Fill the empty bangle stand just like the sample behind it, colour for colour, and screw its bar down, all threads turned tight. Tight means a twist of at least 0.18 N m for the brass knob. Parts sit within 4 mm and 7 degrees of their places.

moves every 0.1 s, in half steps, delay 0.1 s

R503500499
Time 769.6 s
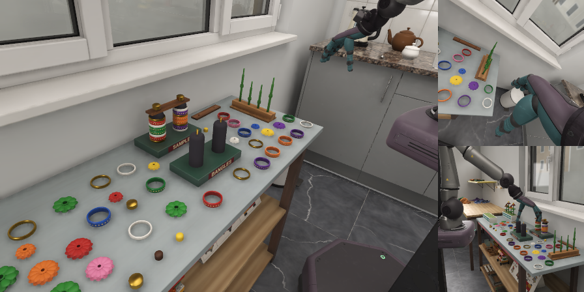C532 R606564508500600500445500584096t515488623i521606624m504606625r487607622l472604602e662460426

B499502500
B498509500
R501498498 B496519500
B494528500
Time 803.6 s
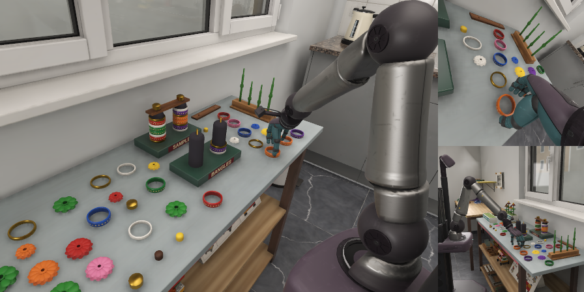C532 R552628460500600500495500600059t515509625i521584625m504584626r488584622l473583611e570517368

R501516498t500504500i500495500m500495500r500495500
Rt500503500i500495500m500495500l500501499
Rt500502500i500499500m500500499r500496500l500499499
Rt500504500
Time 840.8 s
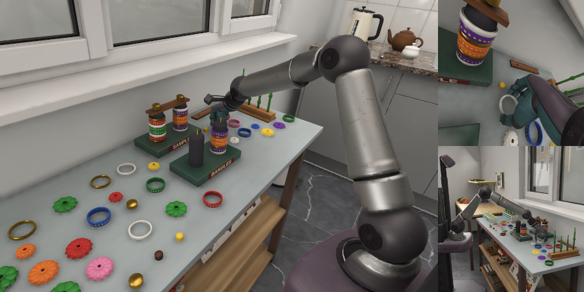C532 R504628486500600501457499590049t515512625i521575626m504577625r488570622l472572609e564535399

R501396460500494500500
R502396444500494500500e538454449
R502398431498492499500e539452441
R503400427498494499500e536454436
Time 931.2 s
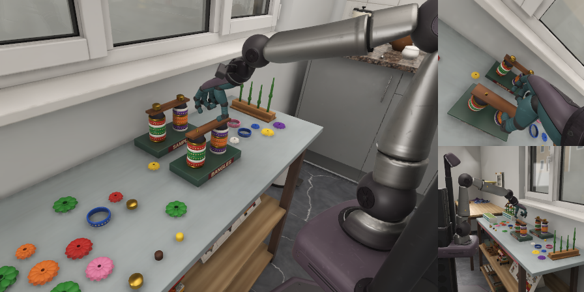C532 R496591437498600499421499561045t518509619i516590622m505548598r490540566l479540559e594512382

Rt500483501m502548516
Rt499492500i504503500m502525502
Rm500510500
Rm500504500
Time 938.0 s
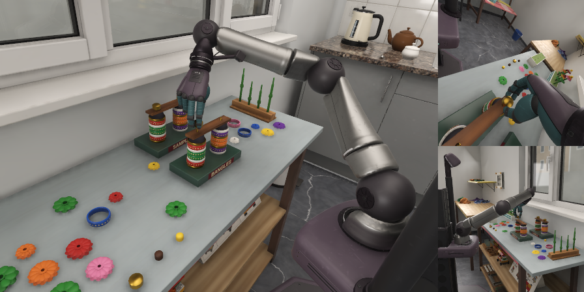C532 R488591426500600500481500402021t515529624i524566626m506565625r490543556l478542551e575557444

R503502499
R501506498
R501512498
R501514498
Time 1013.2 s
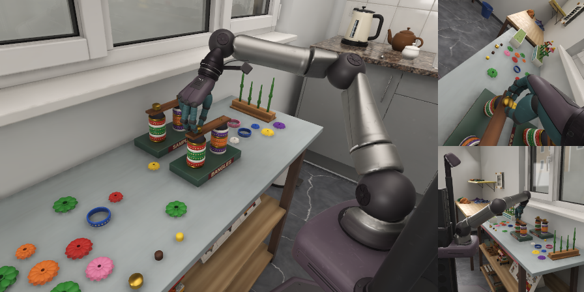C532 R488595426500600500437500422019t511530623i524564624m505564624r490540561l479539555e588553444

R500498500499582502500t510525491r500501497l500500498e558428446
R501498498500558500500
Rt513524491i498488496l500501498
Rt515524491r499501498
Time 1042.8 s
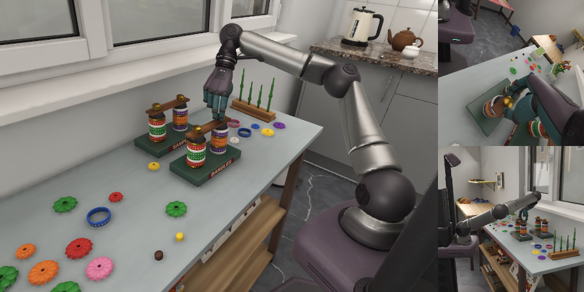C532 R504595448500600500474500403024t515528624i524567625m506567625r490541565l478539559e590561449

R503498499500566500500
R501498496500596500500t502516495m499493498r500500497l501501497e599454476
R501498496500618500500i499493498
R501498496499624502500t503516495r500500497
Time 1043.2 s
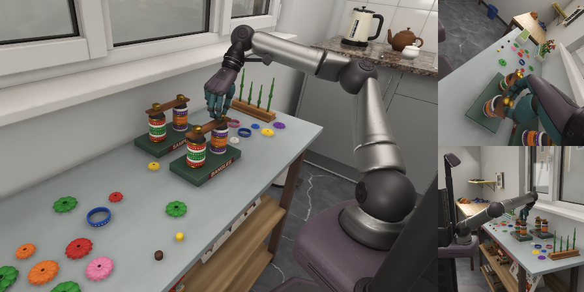C532 R505595448501600501438501422020t514530624i523566625m506565624r490541561l479540555e599557447

R501498498499626502500r500500497l500500498
R501498498501626503500
R499498497501626503500e520368351
R499498497501626503500r499501498l500501498
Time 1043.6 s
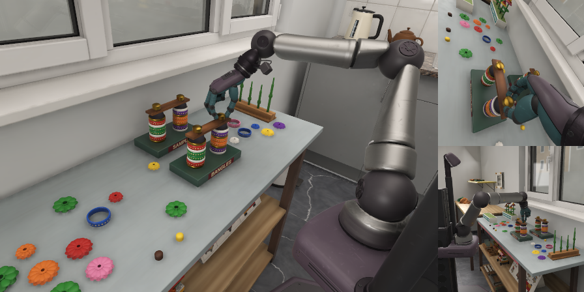C532 R505595448501600500401501485020t515530624i523565625m506565624r491540558l479540553e615540432

R499500497501626503500
R499500497502626501500
R499498497502620501500
R501496498501612503500t503517495r500501499l500501500e423466396
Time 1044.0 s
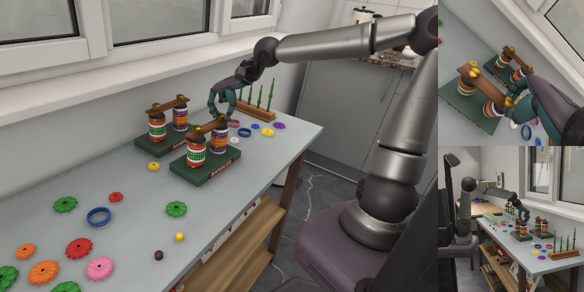C532 R505595448501600500417501556020t514529624i523564624m505564624r490541557l479541551e606518401

R500494500503610503500
R500496500502612501500
R497496501503616499500
R497496501503622499500
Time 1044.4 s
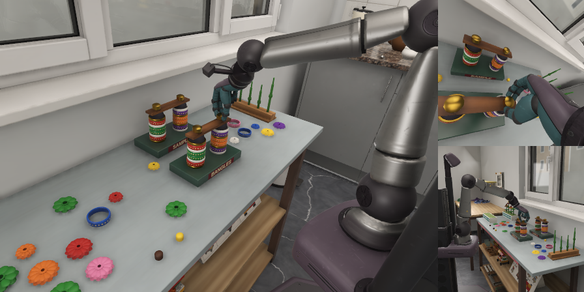C532 R505595448500600499469501595020t514530624i523565624m505564624r490542556l478542551e595514389

R499496502503624499500e411532570
R499496502503626499500
R499496502503628499500
R499496502501628498500
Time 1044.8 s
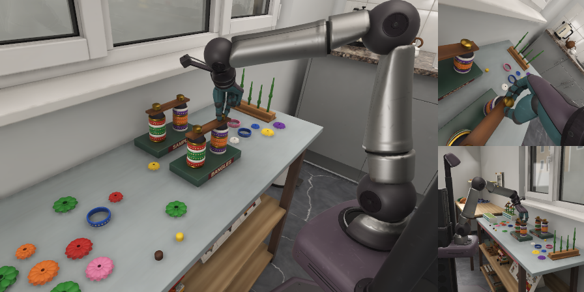C532 R505595448499600499541501591020t513529624i523565624m505564624r490542556l478542551e581518399

R500496500501610498500t503509498i500497499m500497499e415552547
R502496501501578498500t501500500i501500500m500499500
R502496501501546498500t501497500i500502500m500502500
Rt501496500i500504500m500504500
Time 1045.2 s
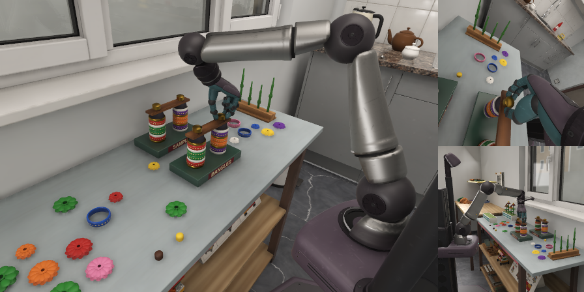C532 R504595448499600501585501552022t512528624i524565624m505565624r490542556l478542551e567526407

Rt501496500i499505500m500504500
Ri500502500m500503500
Rt501497500i500502500m500502500r500500503l501498502
Ri500502501m501502501r500499504l501497503
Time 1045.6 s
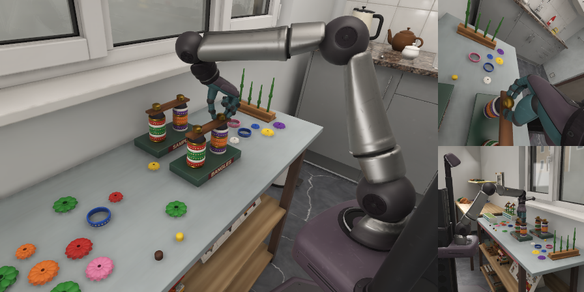C532 R504595448500600501588500547031t513524624i523569624m505570624r490542556l478542551e565528408

R503498499500494500500m501502501r500498507l500498505
R503498499500458500500t501499501
R503498499500418500500i500501500m500501500r500499504l500500502
R504498499500388500500r500500502l501500502e583452460
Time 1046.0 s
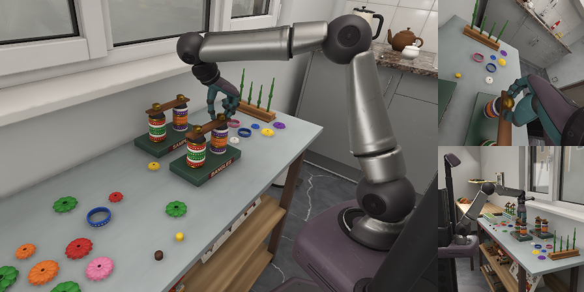C532 R504595448500600500581500558035t515522624i523572625m506572625r490540563l478539556e566527407

R504498499500376500500r500500502
R503498499500372500500r500500502
R503498499502372501500l500500502
R503498497502374501500
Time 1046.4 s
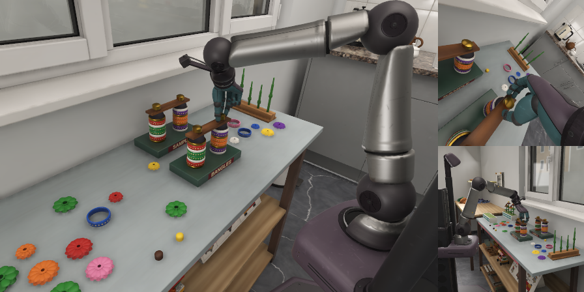C532 R504595448500600499522501598035t515522625i523572625m506572625r490540566l479539558e581518399

R503498499502378501500
R503498499502384501500e561486461
R502498501501390503500
R502498501501394503500
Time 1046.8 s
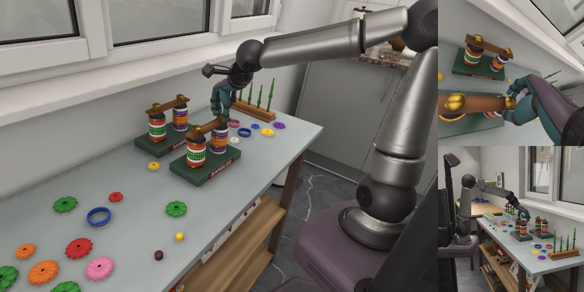C532 R504595447501600500452501588035t515522625i523572625m506572625r490540566l479539559e594514389

R501496503499394502500e570526582
R501494503499392502500
R503492503499384504500
R503492503499378504500
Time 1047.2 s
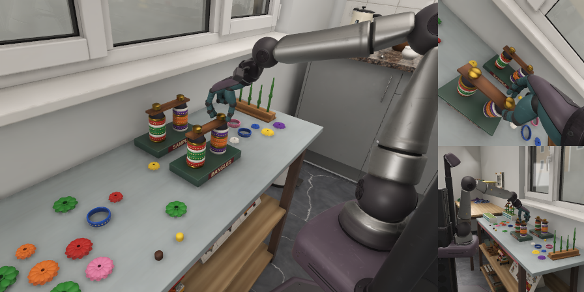C532 R504595447502600501409501541035t515522625i523572625m506572625r490540566l479539559e605517399

R503494503499374504500e546642692
R501496503499372502500
R502500501498372499500
R503500499498372499500
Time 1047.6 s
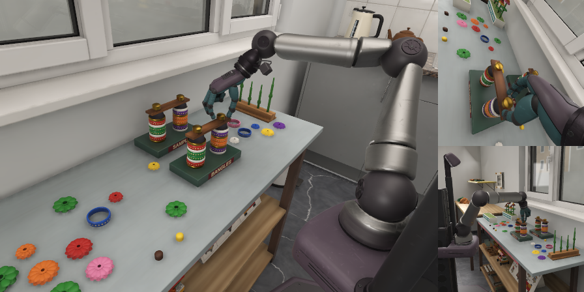C532 R504594448500600501405500468035t515522625i523572625m506572625r490540566l479539559e615538431

R503502499498372499500
R501500498498378499500t500502499i500499500e382580556
R501500498501398498500t500507499i500498500m500497500r500500499
R501500498501424498500t500506500i500495500m500494500r500501500
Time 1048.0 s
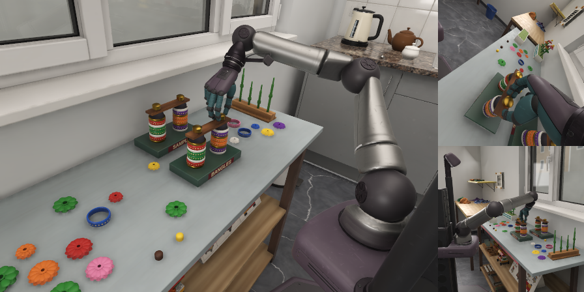C532 R505595448499600500451500413034t515523624i523572625m506572625r490540566l479539559e600556446

R501498496501458498500i500490500m500493500
R501498498501486498500t500503500i500495500
R503498499501510498500t500499500i500495500m500495500
R503498499500530500500t500506498i500499499m500498499
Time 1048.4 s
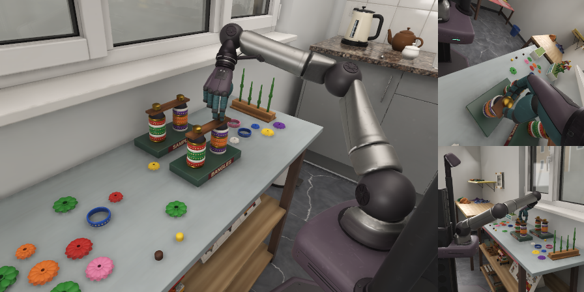C532 R504595448500600500474500403023t515527625i524566626m506565625r490541566l479539559e590560448

R503498499500566500500t501513496i499495498m500496498r500500497l500500498e568476491
R502498501500596500500t502519495i499493498m500494497l501500497
R503498499499618502500t502513497i499495499m500496498r500500497
R501498496499624502500t503513497i499493498m500495498r500500497l501501497
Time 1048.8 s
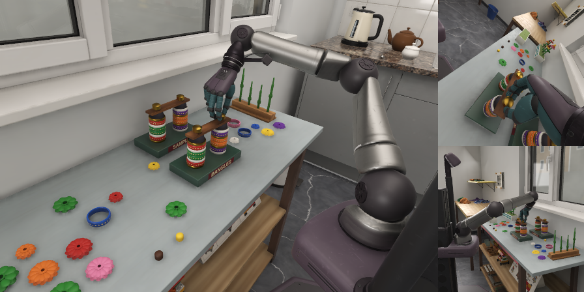C532 R505595448501600501438501422020t514529624i524566625m506564625r490541563l479539557e599556447

R501498496499626502500t503515496i499492498m500494498r500500497
R501498496499626502500t503517495i498491497m499493497r500500497l500500498e553380379
R501498498501626503500r500500497l500500498
R499498497501626503500t504517495l500500498
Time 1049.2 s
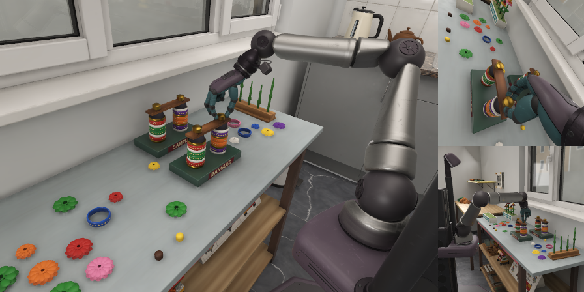C532 R505595448501600500401501485020t514529624i524565625m506564625r490541560l479540554e614539432

R499500497502626501500i499492498r500501497l500501498
R499500497502626501500
R501498498501618503500e410438341
R501494498503610503500t504518495r499501499l500501499
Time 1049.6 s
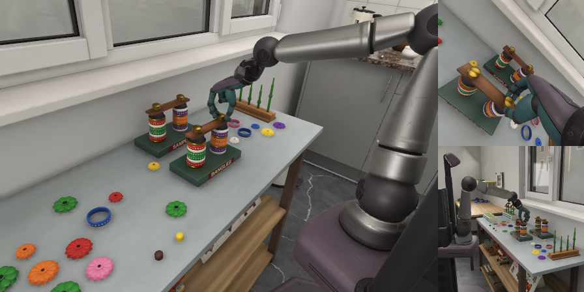C532 R505595448502600499417502556019t514529624i523564625m505563624r490541557l479541552e605517400

R501494498503606503500
R498494499504606501500
R498494499502610501500
R497494501503618499500e431522561
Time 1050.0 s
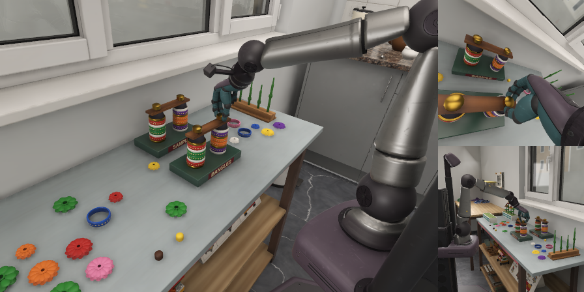C532 R505595448499600499467501594019t514530624i523565625m505563624r490542557l478541551e594514388

R497494501503624499500
R499494502503626499500
R500494500501626498500t506518494m501495498r500501499
R500494500501628498500
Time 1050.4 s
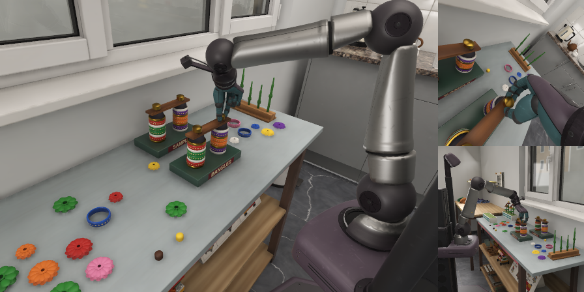C532 R505595448499600500538501593020t513529624i523564625m505563624r490542557l478541551e582518398

R500494500501616498500t504511497i499495499m500497499e408552554
R500494500501586498500t500502500i500499500m499499500r500499500
R502494501501552498500t500498500i500501500m499501500
R502496501499524497500t500496500i500503500m500503500
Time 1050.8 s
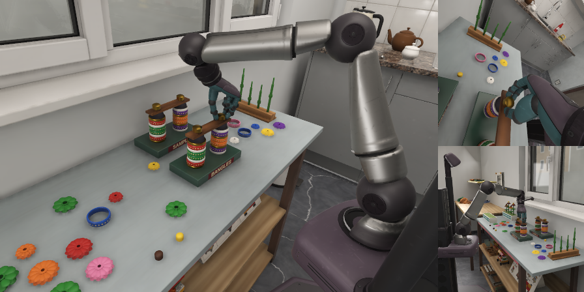C532 R504595448499600501585501553022t512528624i523565625m505565625r490542556l478541551e567526407

Rt501493500i500507500m500506500r500500502l500499501
Rt502494500m501507500r500500504
Rt502496500m501504500r500499503l501498505
R503498499500500500500r500499506l501499504
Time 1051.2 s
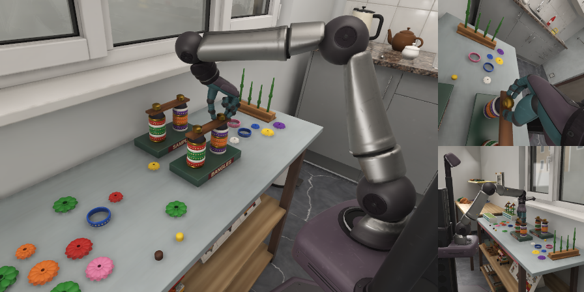C532 R504595448500600500588500547035t514521624i524571625m506572625r490542559l478540552e565527408

R503498499500498500500t501500500
R503498499500466500500r500499504l500500502
R503498499500424500500r500500502l500500502
R504496499500392500500r500500502
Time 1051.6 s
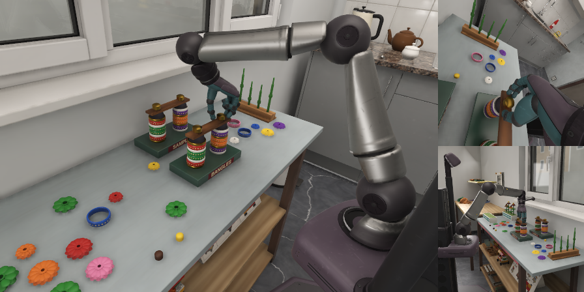C532 R504595448500600500583500556036t515521624i524572625m506572625r490540564l478539557e565527408

R503496499500378500500l500500502e594450451
R503498499502374501500
R503498499502372501500
R503498497502374501500l501500501
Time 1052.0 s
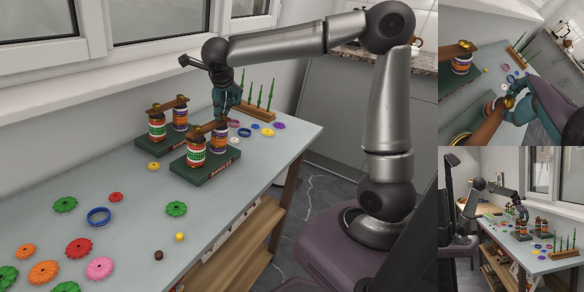C532 R504595448500600500526500597036t515521624i524572625m506572625r490540566l478539559e580519400

R503498499500376500500
R503498499500382500500e563486456
R502498501499390502500
R502498501501394503500
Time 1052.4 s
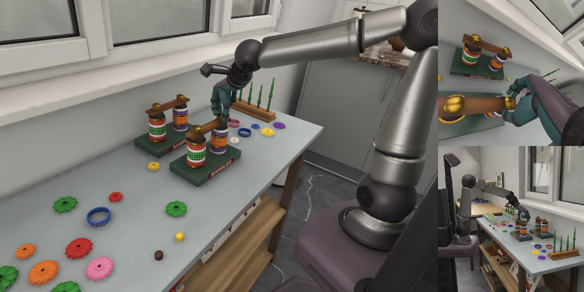C532 R505595447501600499454501589036t515521624i524572625m506572625r490540566l479539559e594514389

R501498503501396503500e563518563
R501496503501396504500
R501494503499390504500
R504492501499382504500
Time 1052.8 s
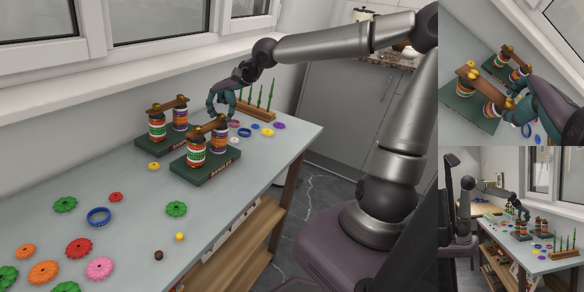C532 R504595448501600501411501546036t515521624i524572625m506572625r490540566l479539559e603516397

R503492503499376502500
R503496503499372502500
R502498501498372499500
R502502501498372499500e435628624
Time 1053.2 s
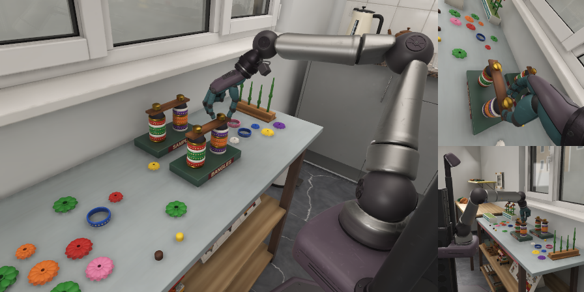C532 R505594448500600501403500474036t515521624i524572625m506572625r490540566l479539559e614535427

R503502499498372499500
R501502498498374499500t500504500i500497500m500497500
R501500498501390498500i500498500m500498500
R501500498501414498500t500502500i500498500
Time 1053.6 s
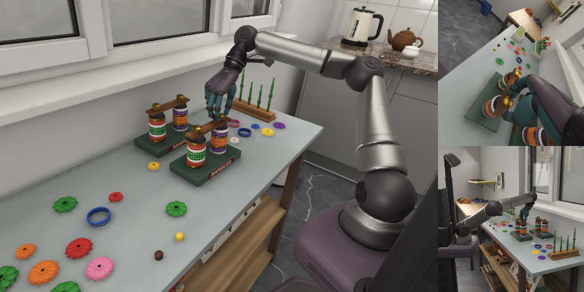C532 R505595448499600501447500415033t515523624i524571625m506571625r490540566l479539559e602554445

R501498496501448498500t500504500i500495500m500495500
Rt500504500
R501498498501504498500t500504500i500495500
R503500499500522500500t500501500i500495500m500495500e523498501
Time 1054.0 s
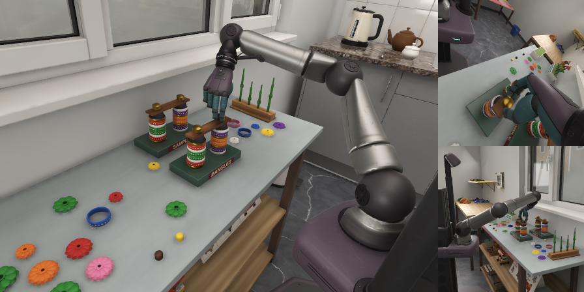C532 R504595448499600501475500403024t515527624i524566626m506566625r490540566l479539559e590559448

R503498499500556500500t500505499i500497499m500498499
R502498501500588500500t501513497i499494498m500495498r500500497l500500497
R502498501500614500500t503519494i499492497m499493497
R503498499499624502500r500500497e608420437
